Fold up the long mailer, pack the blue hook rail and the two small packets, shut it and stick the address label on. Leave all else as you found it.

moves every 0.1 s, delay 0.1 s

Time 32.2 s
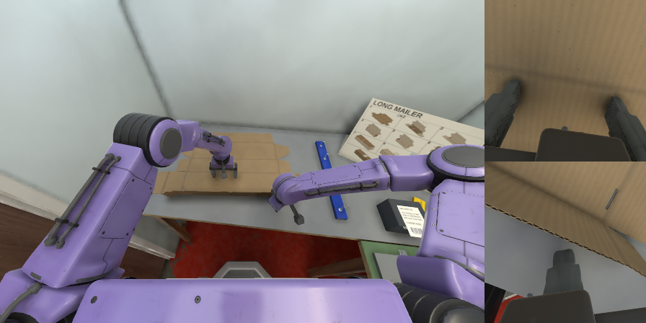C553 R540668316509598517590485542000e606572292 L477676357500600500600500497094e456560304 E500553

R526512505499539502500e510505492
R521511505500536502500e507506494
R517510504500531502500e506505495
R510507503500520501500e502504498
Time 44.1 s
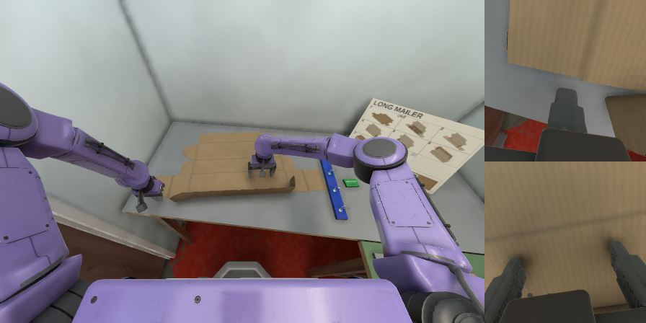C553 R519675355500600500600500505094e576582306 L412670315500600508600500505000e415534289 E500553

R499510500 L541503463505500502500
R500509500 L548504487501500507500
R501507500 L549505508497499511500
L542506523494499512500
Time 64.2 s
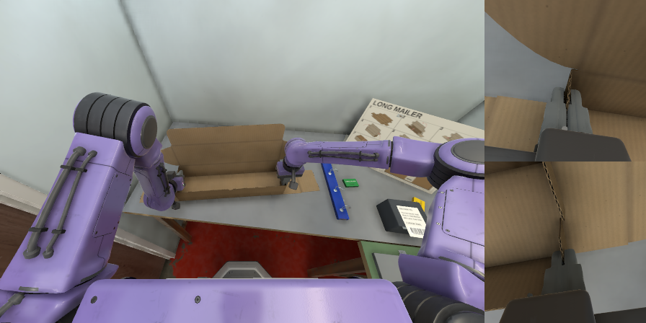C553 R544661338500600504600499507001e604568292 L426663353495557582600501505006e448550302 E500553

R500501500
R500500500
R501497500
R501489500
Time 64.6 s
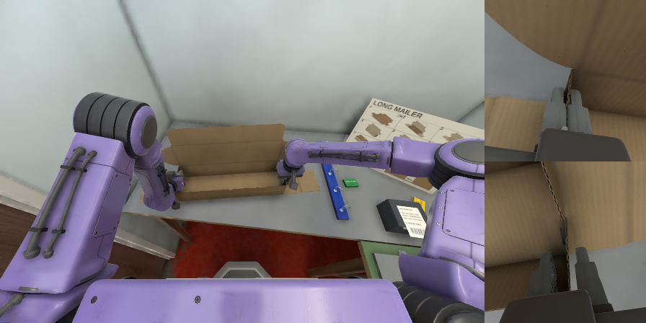C553 R544661338500600504600500507024e604568292 L426663353495557582600501505006e448550302 E500553

R501479500
R502471500
R505469501
R519476504498500500500e514495486
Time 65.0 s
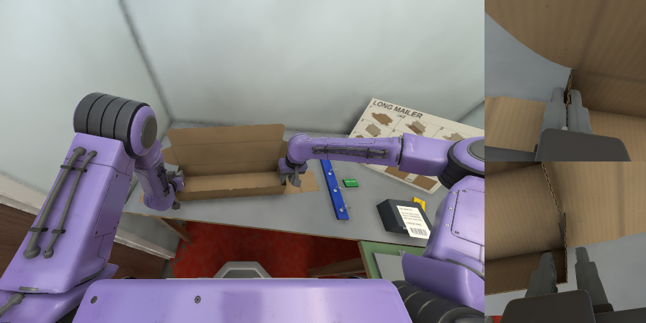C553 R546653338500600504600500507024e606563289 L426663353495557582600501505006e448550302 E500553

R535486509497500500500e518501483
R551497513e522508480
R559505515497500500500e522510479 L500506499
R562514513e521515480
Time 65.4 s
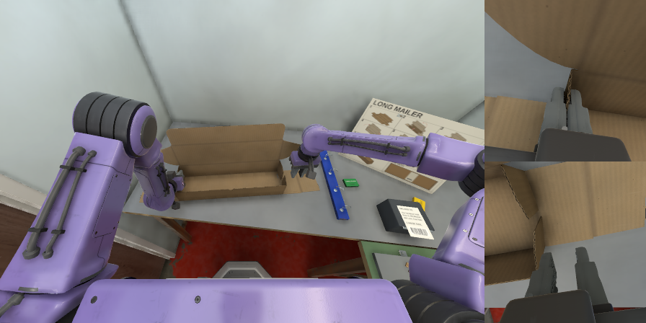C553 R563650342499600501600501507024e613565283 L426663353495557582600501505006e448550302 E500553

R560522511499500499476e518516482
R558529511e514517486
R554533513e508517493
R549538518e501518502
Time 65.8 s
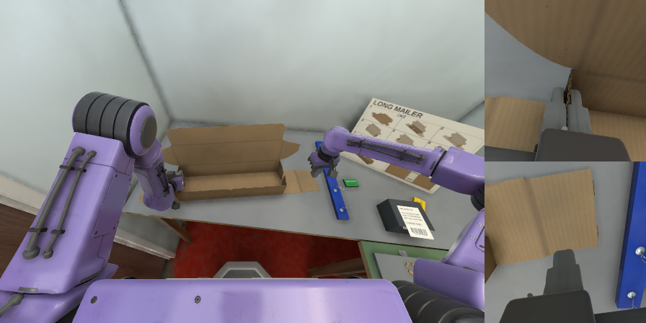C553 R581658345500600500600500507000e618570278 L426663353495557582600501505006e448550302 E500553

R541542521e495519509
R526541517e491518514
R512536510e492515511
R502523503e495510507
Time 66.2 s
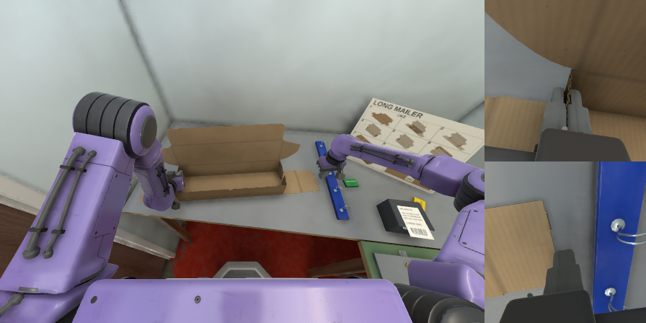C553 R593674350500600500600500507000e616577281 L426663352495557582600501505006e448550302 E500553

hold
hold
hold
hold
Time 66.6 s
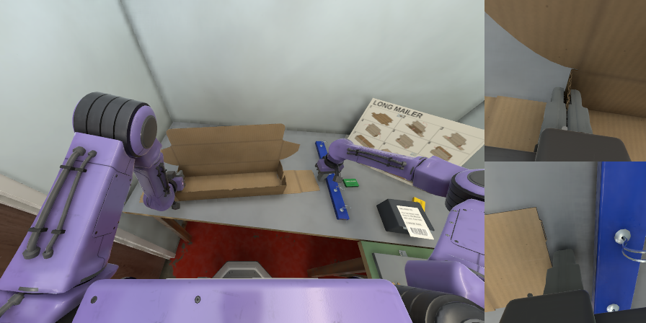C553 R593675351500600500600500507000e615578282 L426663353495557582600501505006e448550302 E500553

hold
hold
R498499502
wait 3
R499505500
R498509500499500500500
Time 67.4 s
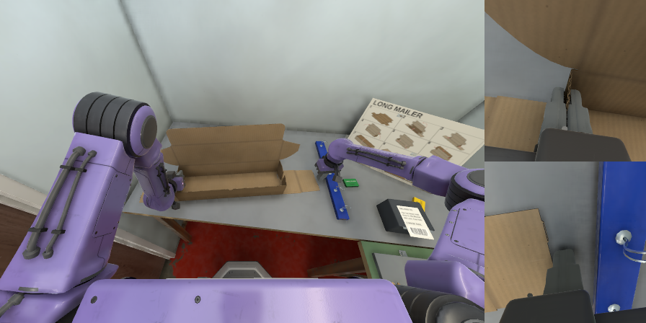C553 R592676351500600500600500507000e615578282 L426663353495557582600501505006e448550302 E500553

R498510499
R498505500
R495502500
R491502499
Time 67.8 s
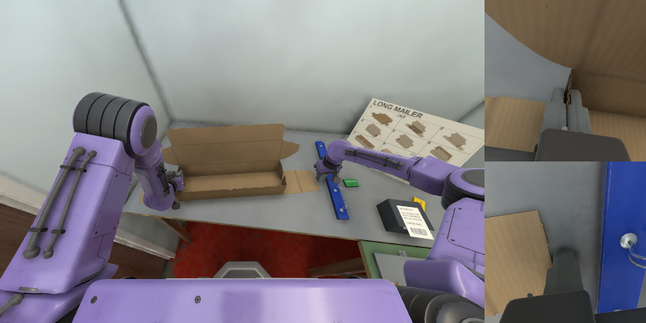C553 R592677351500600500600500507000e615579283 L426663353495557582600501505006e448550302 E500553

R490502499
hold
hold
R496499500
R496497500
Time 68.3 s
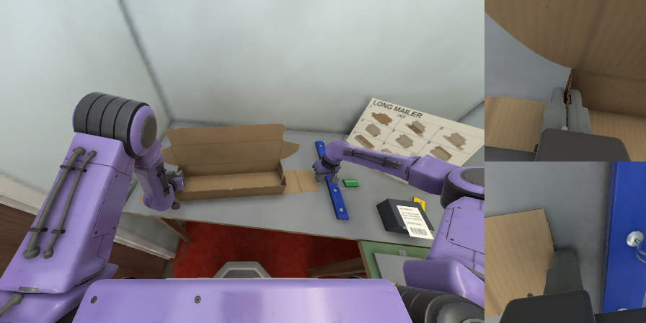C553 R590677351501600500600499507000e614578284 L426663353495557582600501505006e448550302 E500553

R496494500
R495490500
R494486500
R493483500
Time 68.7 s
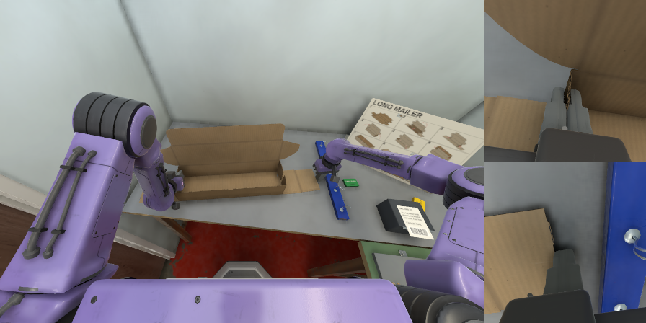C553 R590674351501600500600499507000e614577283 L426663353495557582600501505006e447550302 E500553

R492481500500500501500
R490479500e504495495
R488478500
R485478500
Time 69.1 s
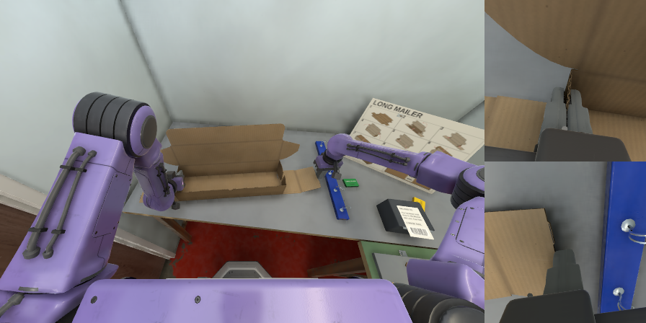C553 R588666351501600500600499507000e616574281 L426663353495557582600501506006e448550302 E500553

R482479499
R479480499
R478483499
R480486499499500502500
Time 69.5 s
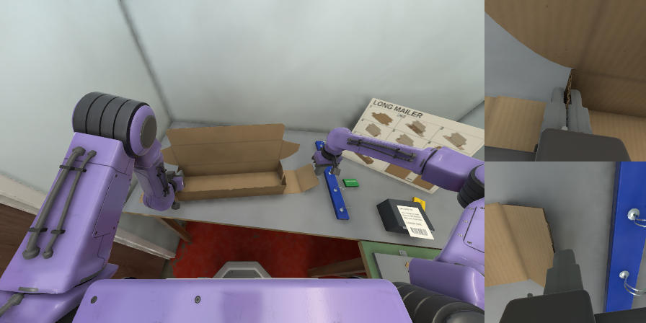C553 R582660350501600500600499507000e615571281 L426663353495557582600501506006e448550302 E500553

R493492497497500506500
R510499496495500512500
R528514493492501516500
R536528493490501519500
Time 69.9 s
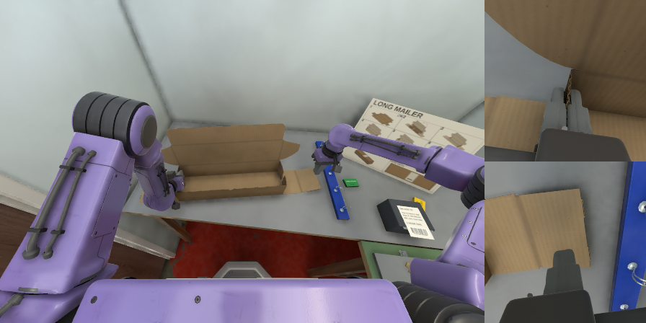C553 R584659349489599495599511506000e617572279 L426663353495557582600501506006e448550302 E500553

R529542492490502518500
R517545493492502517500
R502535495495502512500e494525508
R493519497497501508500e496516504
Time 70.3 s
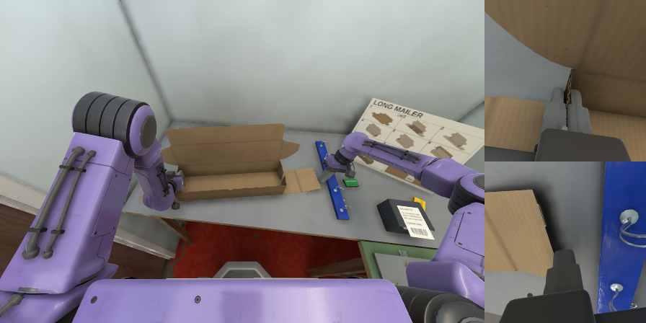C553 R591674346468593484595533502000e616581281 L426663352495557582600501506006e448550302 E500553

R486499499499501505500
R482487499500501504500
R477479499500501506500
R471481499500501508500
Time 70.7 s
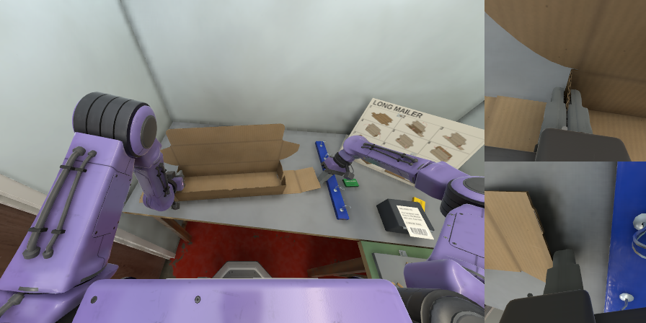C553 R587671345464592485593537501000e617582280 L425663352494557582600501506006e447550302 E500553

R466493499499501509500
R468507499499501508500
R468517498499501508500
R465522497499501507500
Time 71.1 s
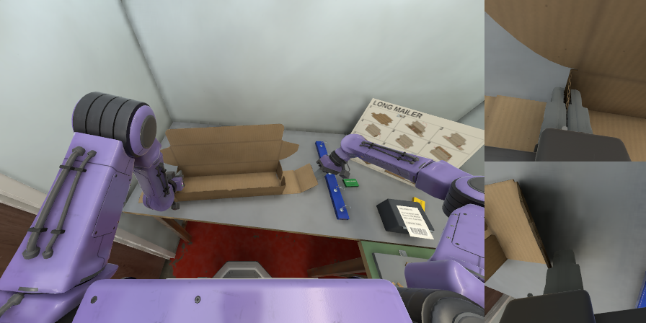C553 R577668346453587486588548500000e617582282 L425663353493557582600501508006e447551303 E500553

R467523497
R471523497
R513490510501501499514 L496503504499499500500 B500500500
R523479509502501499505
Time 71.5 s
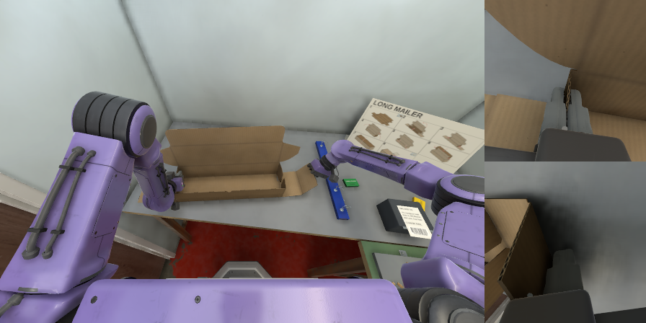C553 R571673344451586484587549499013e615584282 L425663351494557582600501507006e448550301 E500553

R520482506 L497503503
hold
L500503501
hold
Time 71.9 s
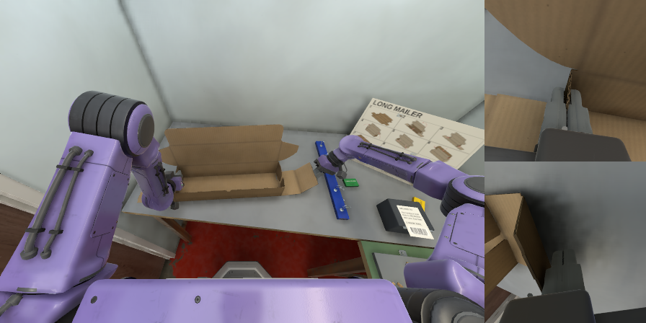C553 R576669346451586486587549499000e617582281 L425663352493558581600501508006e447550302 E500553

R498499500499500500500 L499504501501500500500
R496497499 L499505500
R491495498498501500500 L499506500502500500500
R486492498
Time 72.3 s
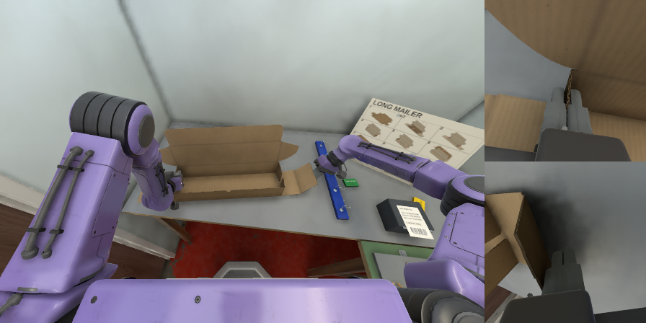C553 R575668346451586485587549499000e616582281 L424663352493557582600501508006e447550302 E500553

R482492499
R482495500
R486503500
R491511500
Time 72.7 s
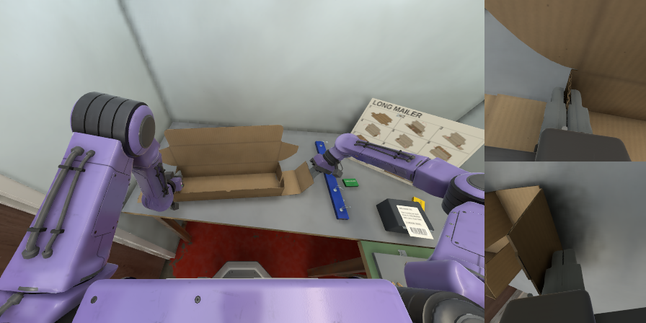C553 R569666345451586485587549498000e616580282 L424663352493557582600501508006e447550302 E500553

R494518500
R495522500
R496520500
R497513501
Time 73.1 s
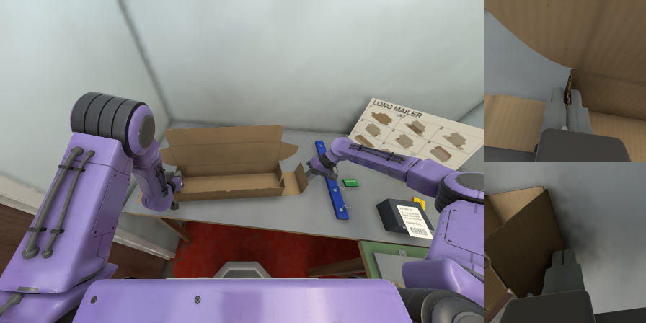C553 R568672345451586485587549498000e614583284 L424663352493557582600501508006e447550302 E500553

R497501501e501504498
R497487501
R492475500500500501500
R487469500
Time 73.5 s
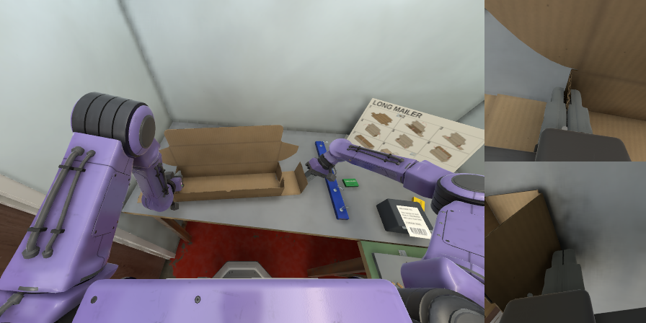C553 R567670345451586485587549498000e614583283 L424663352493557582600501508006e447550302 E500553

R479468500500500502500
R474470499500500503500
R468474499500500503500
R463478498499500503500
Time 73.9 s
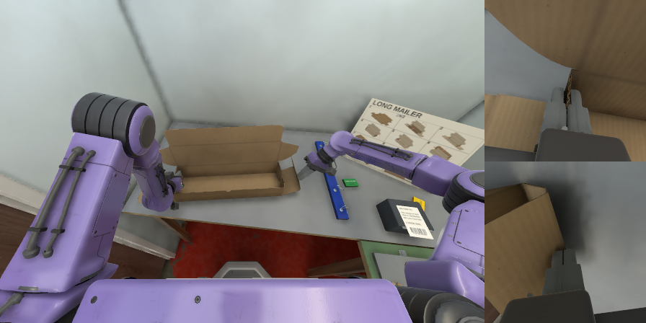C553 R560659345448584485586552498000e616578282 L424663352493557582600501508006e447551302 E500553

R458483498499501504500
R456489498499501505500e494500507
R463495499
R476501499499500503500
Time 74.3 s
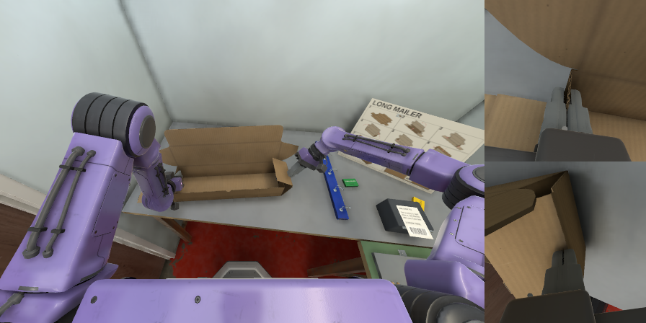C553 R546654344444582486583556497000e614577284 L424663353493557582600501508006e447551303 E500553

R490505500499500501540
R498507501499500500540
R500507501499500500540
R499513499498500499514 L500506501
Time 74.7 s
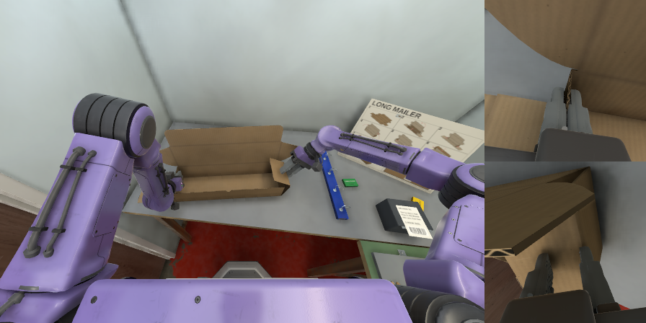C553 R544652345443581487582557497040e613577285 L424663353493557582600501508006e447551304 E500553

R497513499
hold
R493510498499499500500
R487510498499499498500
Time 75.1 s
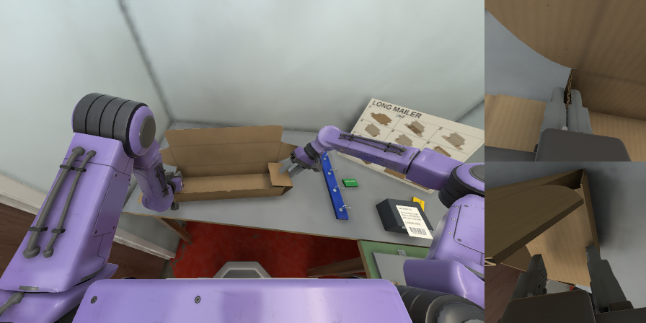C553 R544653345444582487583556497045e613576285 L424663352493557582600501508006e447551303 E500553

R484510498499499497500
R487511498498499498500
R492512499
hold
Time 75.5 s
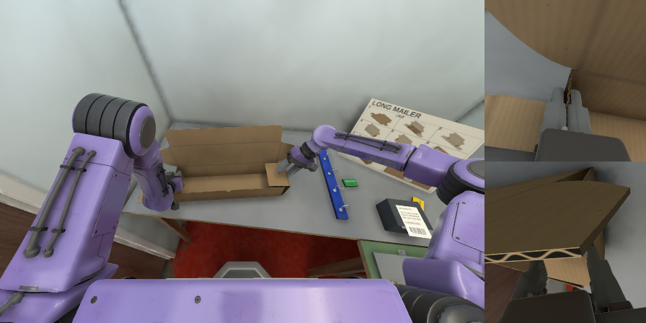C553 R541652345447584487585553498044e612575287 L424663353493557582600501508006e447551303 E500553

hold
R497510499498497489500
R496507500499496476500
R495508500500494467500e463470527
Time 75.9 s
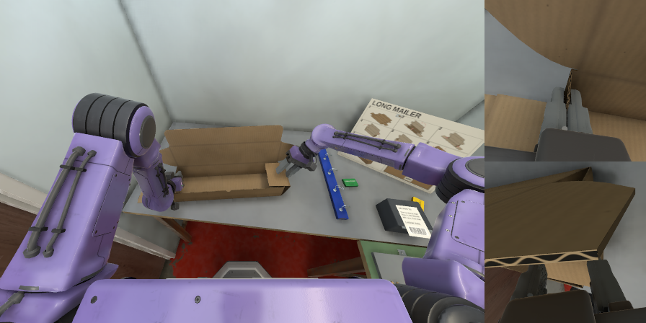C553 R541652344457589485590543499045e608572289 L424663352493557582600501508006e446551303 E500553

R495508501501495465500e458473527
R497508501502495466500
R498506501502496468500 L500506502
R498504502502496472500
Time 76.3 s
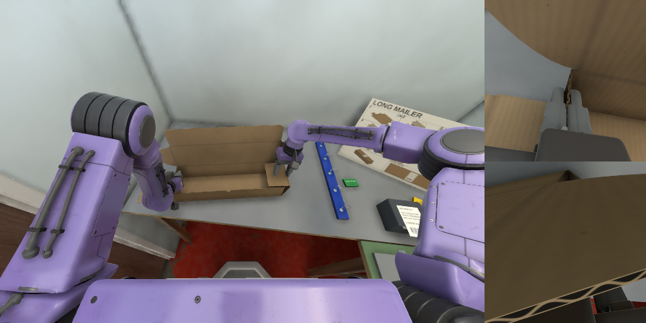C553 R540654344497599485600504505046e593562298 L424663352493557582600501508006e447550302 E500553

R498502502502497477500
R498501502501498485500
hold
L500506501
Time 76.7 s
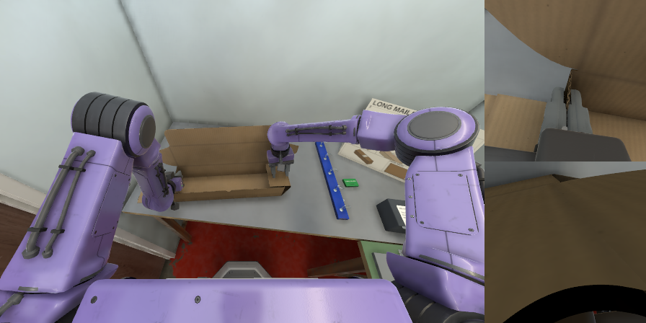C553 R540654344518598487598483508045e582558302 L425663352493557582600501508006e447550303 E500553

hold
R500503502500499500500
hold
hold
